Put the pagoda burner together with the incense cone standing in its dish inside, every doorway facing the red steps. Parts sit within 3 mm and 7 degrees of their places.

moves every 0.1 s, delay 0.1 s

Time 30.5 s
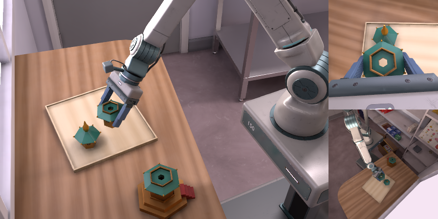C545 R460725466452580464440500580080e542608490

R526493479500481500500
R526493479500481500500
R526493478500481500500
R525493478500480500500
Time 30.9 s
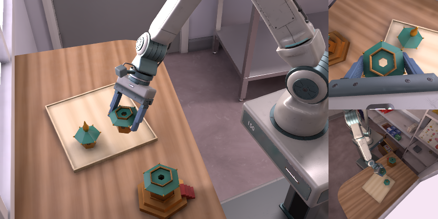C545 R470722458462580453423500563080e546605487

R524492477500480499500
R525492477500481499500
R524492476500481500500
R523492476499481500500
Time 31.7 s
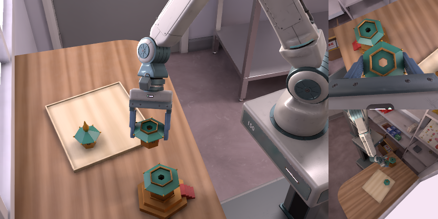C545 R490716438494580440401500511080e549600479

R511495485500488499500
R506497491500493500500
R503498496
hold
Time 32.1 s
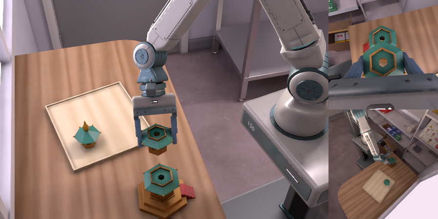C545 R496713430507580440401501489080e548600475

hold
hold
R501500491
R502501480
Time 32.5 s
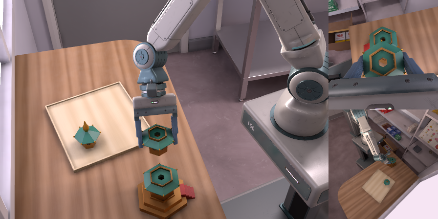C545 R496713429508580440401501488080e549599475

R503501470
R504501466
R504501469e496501492
R503501476
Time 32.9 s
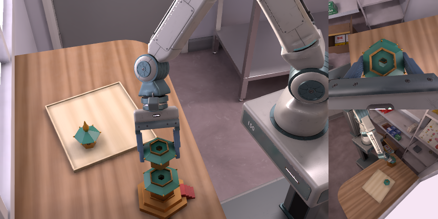C545 R498714416508580440401501488080e547600471

R501502485
R501503490
R501504495
R500505499
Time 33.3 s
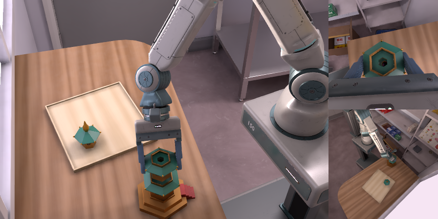C545 R499715410508580440401501488080e545600469

R500506500
R500506500
R500505500
R500504501
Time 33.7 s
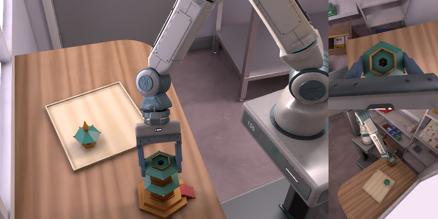C545 R499718410508580440401501488080e543602469

hold
hold
R500501500500500499522
hold
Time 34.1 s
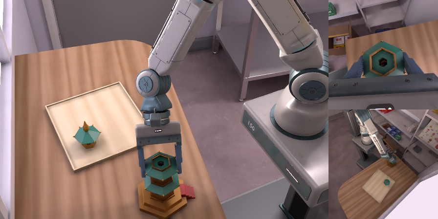C545 R499719410507580440401501489080e543602470

hold
hold
hold
hold
R500493500
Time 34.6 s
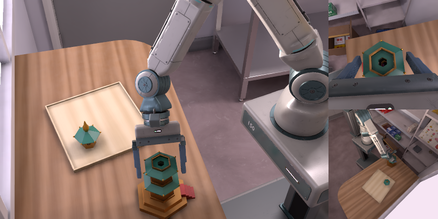C545 R499719410508580440401501488102e542603470

R499483501501501500500
R496470509501503501500
R492464519500506501494
R484473533500507500500
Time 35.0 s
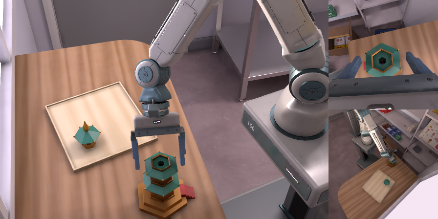C545 R498712411507580441400501490102e548599468

R476488542500508500494
R468498545500508500500
R464500543500508500494
R461502539500507500500e483513517
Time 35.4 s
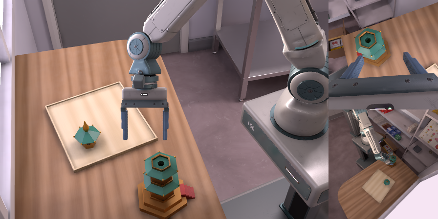C545 R488705427499580440400501502090e552597472

R458503536501508500500e480516517
R456507535501508500500e478519515
R456511532500508500500
R456516529500508501500
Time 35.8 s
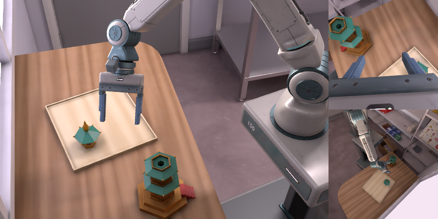C545 R468707445492580441401501515084e544604479

R456519528501508501500
R457521526501508500500
R461522523501507500500
R471518517500505501500
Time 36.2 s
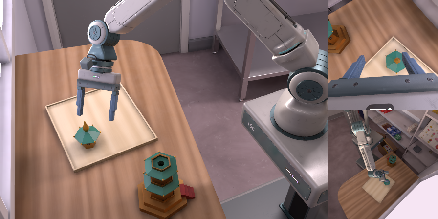C545 R450715457486581443403501526084e532615483

R481511510500504501500
R491504505
hold
hold
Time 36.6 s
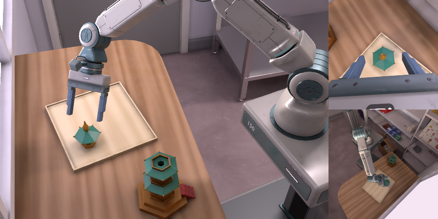C545 R442719461483581444405501530084e526623485

hold
R500500499
hold
R500500499
R500500499
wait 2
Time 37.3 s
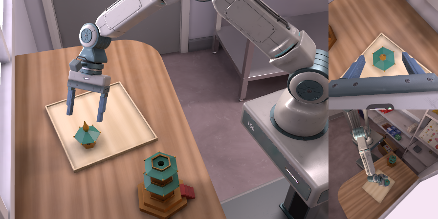C545 R443719461482581444405500530084e526623485

hold
R500512497500500500494
R499524494
R498533491500500500497
R498533492
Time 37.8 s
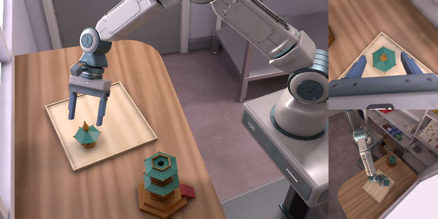C545 R442725459483581444405500530078e524625485

R499529494
R499522496500501500500
R499516497
R500511498
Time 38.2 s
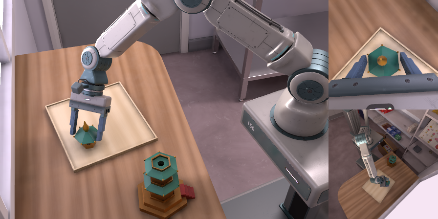C545 R442737457482581444405500531075e519632486

R500507499
R500504500
hold
hold
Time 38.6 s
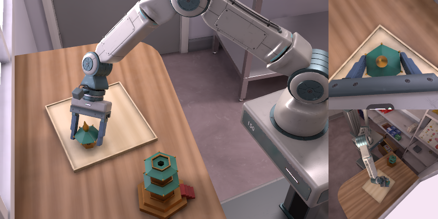C545 R442741456482581444405500531075e518634486

R500500500500500500494
hold
hold
R500500500500500500494
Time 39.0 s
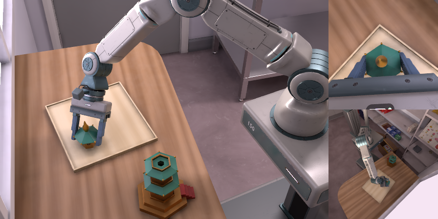C545 R442741456482581444405500531069e518634486

hold
hold
hold
R500500500500500500494
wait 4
R500500501
hold
hold
hold
R501495500
R502488499
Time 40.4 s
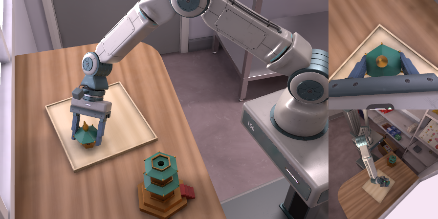C545 R442741456482581444405500531068e518634486

R510476495500504500500
R520468489500508500500
R531468484500511500500
R538473481500512500500
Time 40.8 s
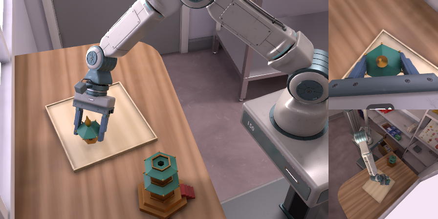C545 R446732454479581445407500536068e524625484

R541476479500512500500e537460496
R542475478500512500500e539463495
R542475479499513500500e540466491
R542476479499512499500e540469488
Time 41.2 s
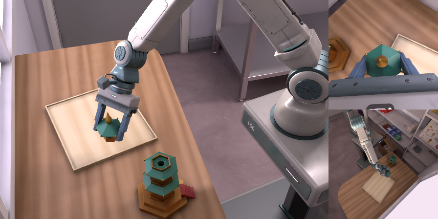C545 R463721446469581450415500553068e540607482

R541477479499512499500e542471486
R541477480500512500500e544473483
R542476479500512500500
R541477479500512500500
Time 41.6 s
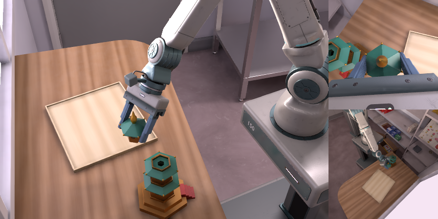C545 R480711437460581456427500568068e558595476

R535481482500510500500
R528485487500508499500
R518490492499505499500
R509495495499503500500
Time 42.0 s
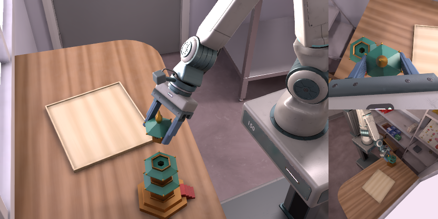C545 R496702430454581463438500579068e577587465

R502498498
hold
hold
hold
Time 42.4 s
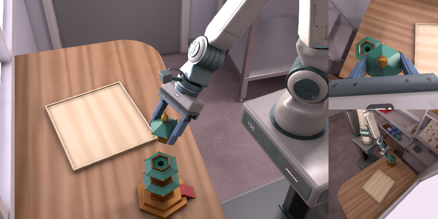C545 R498701428453581464440501580068e581586462

R499500491
R498500481
R496500473
R495500470
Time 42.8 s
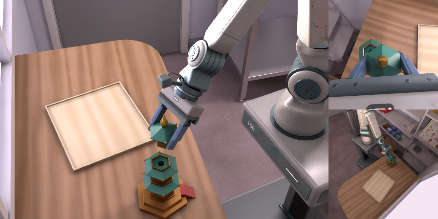C545 R497701423453581464440501580068e580586462

R496501474
R497501481
R498501487499501501500
R499503492
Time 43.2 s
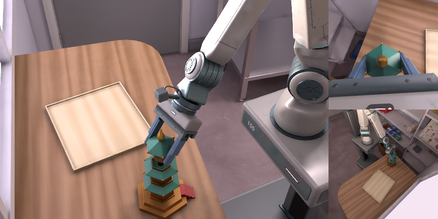C545 R496701413453581464440501580068e574587462

R500505496
R500505499
R500505501
R500506501
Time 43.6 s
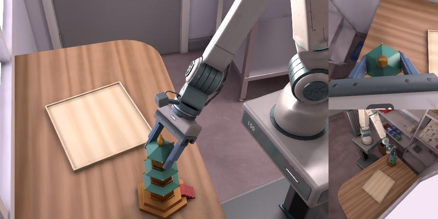C545 R496704411452580464441501581068e573588458

R500505500
R500503500
R500501501
hold
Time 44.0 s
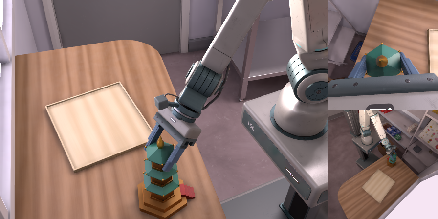C545 R496706411452580464441501581068e572588456

R500500500
hold
hold
R500500500500500500522
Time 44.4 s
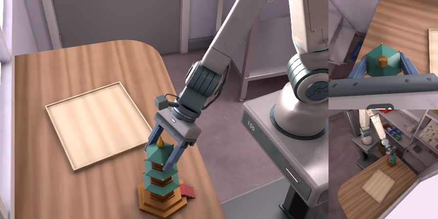C545 R496706411452580464441501581068e571588456

hold
hold
hold
R500499500500500500520
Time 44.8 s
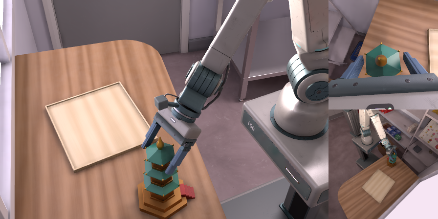C545 R496706411452580464441501581090e571588456

R501493500
R502488501
R502487502
R502488501e508498514
